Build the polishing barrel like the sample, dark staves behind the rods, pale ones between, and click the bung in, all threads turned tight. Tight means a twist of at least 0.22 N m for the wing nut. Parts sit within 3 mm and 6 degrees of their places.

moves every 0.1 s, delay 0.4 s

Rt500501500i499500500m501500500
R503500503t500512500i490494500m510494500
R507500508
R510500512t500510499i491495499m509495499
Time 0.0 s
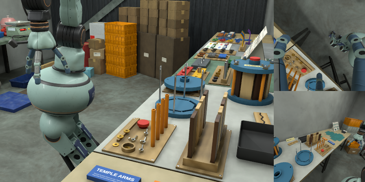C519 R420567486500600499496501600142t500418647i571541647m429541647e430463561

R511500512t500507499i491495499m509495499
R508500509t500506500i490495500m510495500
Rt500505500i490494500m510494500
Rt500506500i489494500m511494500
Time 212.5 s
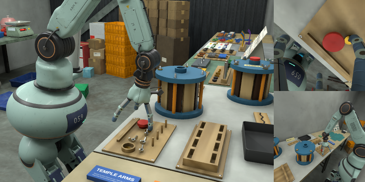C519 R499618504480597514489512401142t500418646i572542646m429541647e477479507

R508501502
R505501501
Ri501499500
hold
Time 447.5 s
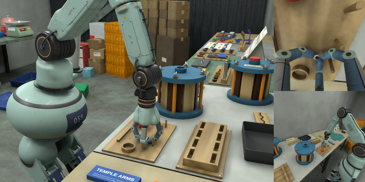C519 R510627468501600500574500432013t500480633i509505633m490506633e478487491

R501465506500495500500
R502457511500489500500m506495495
R504457521500479501500t500506497i494496496m507495495
R506464530500470501500
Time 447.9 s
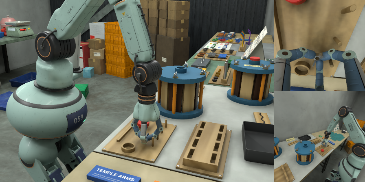C519 R510620468501600500574499433011t500482632i508505631m490506632e475483494

R508471540501460500500m507495494
R509475547501454500500i494495495
R510476549501451500500
R510476551501449500500
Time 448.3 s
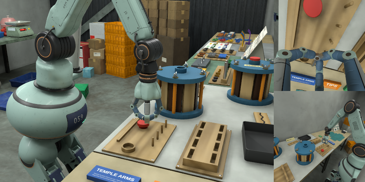C519 R512603477500600499590499457011t500482632i508505631m490506632e465472504

R510476552501448500500
R509476550501450501500
R510476550501450501500
R510476551501449500500
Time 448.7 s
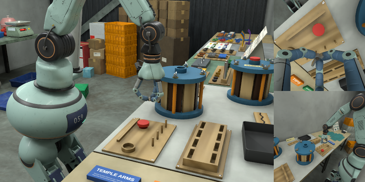C519 R516593495501600500598499519011t500482632i508505631m490506632e460467512

R510476551501449500500
R510476551501449500500
R510476552501449500500
R510477550501451500500
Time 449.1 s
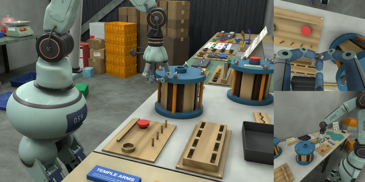C519 R520583517500600500558500581011t500482632i508505631m490506632e455464520

R509479546501454501500
R508481540501459501500
R507485532501467500500
R505491526501474500500
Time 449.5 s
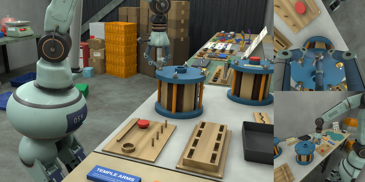C519 R524571542500600499477501597011t500482632i508505631m490506632e452462527

R503503517501483500500
R502513510501490500500
R501517504501495500500
R500515501
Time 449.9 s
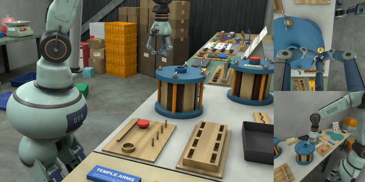C519 R527565556500600499435500576011t500482632i508505631m490506632e454463530

R500509500
R500503500i495495496
hold
hold
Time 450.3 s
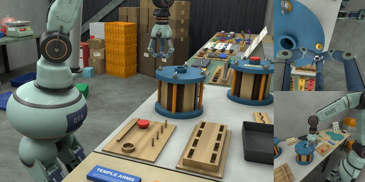C519 R527570560500600500425500566011t500482632i508505631m490506632e457464532

R498506502504500498500
R497513504507500496500
R497516503505500497500
R499516501
R500513501
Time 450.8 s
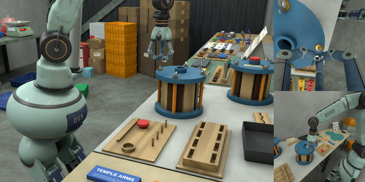C519 R527572560500600501425499566011t500482632i508505631m490506632e458465532

R500510500
R499507500
R500506500
R501505500
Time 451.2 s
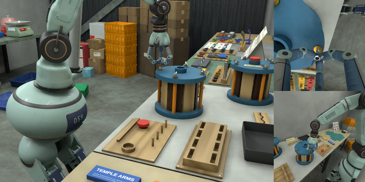C519 R527578561503600507425498566011t500482632i508505631m490506632e458465532

R500505500
hold
hold
R501502501500525500500t500507496i494494495m508494493
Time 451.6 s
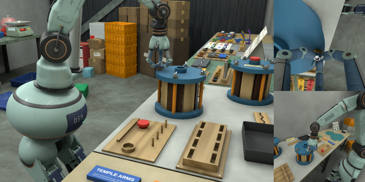C519 R527581561504600507425498566010t500482632i508505631m490506631e461466533

R502502501500550500500i493494495m509494493
R502502501499559500500
R503502500499560501500m506491494
R502501499499560502500
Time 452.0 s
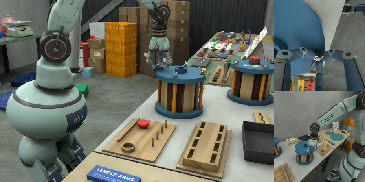C519 R527582561504600507428498570010t500482632i509505631m490506631e460466533

R502501498499562502500i492497496
R501501497500562502500
R500501496501561502500
R499502496501561502500
